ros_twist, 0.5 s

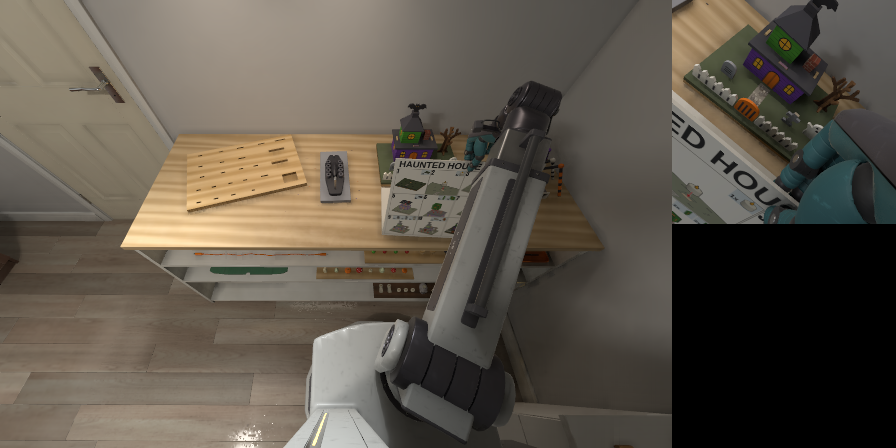R 558 -214 278, -27 0 -96, 96 -2 -27, 0, tips 14 41 122, 22 53 121, 5 53 123, -8 29 64, -17 31 56. Base. Head 0 57. Camera 23 170 800, 54 0 -84, 0 -100 0

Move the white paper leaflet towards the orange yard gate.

twist: {linear: {x: 0.070, y: -0.002, z: -0.025}, angular: {x: 0.00, y: 0.25, z: 0.00}}
gripper: {position: 0.000}
thumb: {thumb_x: 0.000, thumb_y: 0.000, thumb_z: 0.000}
index: {index_x: 0.000, index_y: 0.000, index_z: 0.000}
middle: {middle_x: 0.000, middle_y: 0.000, middle_z: 0.000}
ring: {ring_x: 0.000, ring_y: 0.000, ring_z: 0.000}
little: {little_x: 0.000, little_y: 0.000, little_z: 0.000}
cmd_vel: {linear: {x: 0.000, y: 0.000}, angular: {z: 0.000}}
head: {pan: 0.00, tilt: 0.00}
